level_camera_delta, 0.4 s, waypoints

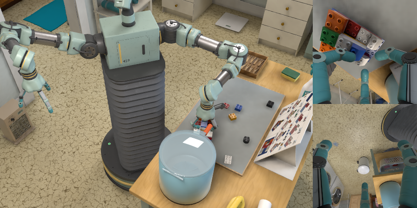R -526 1087 1050, 0 100 0, 96 0 28, 142, tips 0 -82 147, 71 41 147, -71 41 147. L 221 1339 1106, 0 100 1, 75 0 -66, 44, tips 0 31 133, 25 -14 129, -26 -15 132. Base. Camera 1426, -1 73 69, 100 1 0

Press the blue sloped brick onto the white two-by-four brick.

R500500499500500500500 L501511499500500500502t500500500i503498507m500500499 B500500500
